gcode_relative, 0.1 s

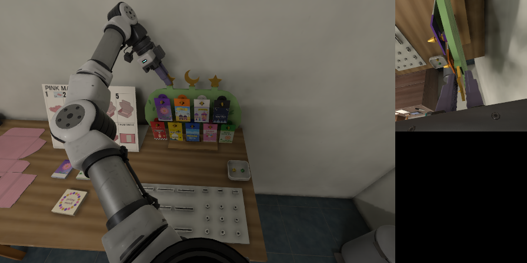R 840 128 1097, -1 -50 -86, 100 -3 0, 14. Base. Camera 252 2 1402, 72 2 -69, 3 -100 0

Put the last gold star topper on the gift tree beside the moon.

G91 G1 X0.0 Y0.0 Z0.0 A0.0 B0.0 C0.0 S25.6
